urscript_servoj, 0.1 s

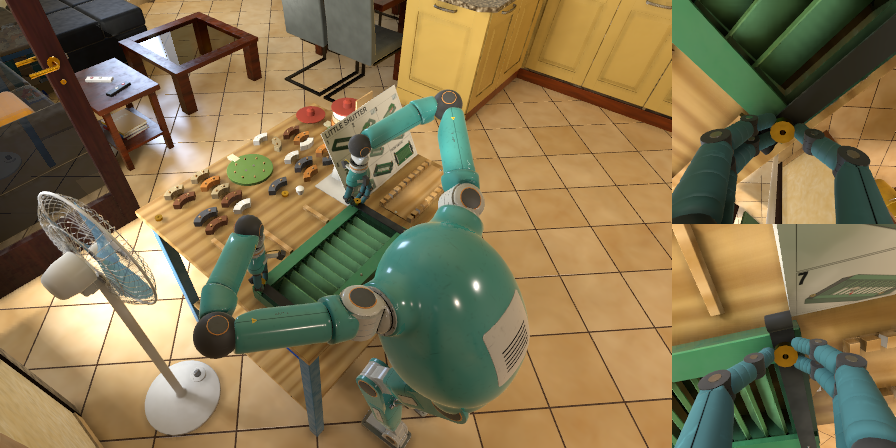R joints 149 77 -111 123 111 -73 166, 435 -185 79, 0 0 -100, -16 -99 0, 18, tips 0 -18 145, 12 16 146, -12 18 146. L joints 119 91 -78 123 -75 88 -166, 434 264 78, -1 1 -100, -71 70 1, 17, tips 0 18 145, 12 -17 146, -12 -16 146. Torso joints 339. Base. Camera -205 659 1122, 44 -51 -74, -76 -66 0
servoj([2.5968, 1.3501, -1.9340, 2.1430, 1.9303, -1.2680, 2.9057]) # right
rq_move(219) # right
set_thumb([0.000, -0.018, 0.145]) # right
set_index([0.012, 0.016, 0.146]) # right
set_middle([-0.012, 0.018, 0.146]) # right
servoj([2.0791, 1.5882, -1.3559, 2.1521, -1.3156, 1.5334, -2.8896]) # left
rq_move(220) # left
set_thumb([0.000, 0.018, 0.145]) # left
set_index([0.012, -0.017, 0.146]) # left
set_middle([-0.012, -0.016, 0.146]) # left
set_torso([0.339])
set_base([0.000, 0.000, 0.0000])

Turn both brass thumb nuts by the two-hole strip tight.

servoj([2.5838, 1.3556, -1.9161, 2.1436, 1.9273, -1.2780, 2.7891]) # right
rq_move(216) # right
set_thumb([0.000, -0.019, 0.145]) # right
set_index([0.012, 0.018, 0.146]) # right
set_middle([-0.012, 0.019, 0.146]) # right
servoj([2.0798, 1.5890, -1.3540, 2.1552, -1.3135, 1.5341, -2.7680]) # left
rq_move(217) # left
set_thumb([0.000, 0.019, 0.145]) # left
set_index([0.012, -0.018, 0.146]) # left
set_middle([-0.012, -0.017, 0.146]) # left
set_base([0.000, 0.000, -0.0001])
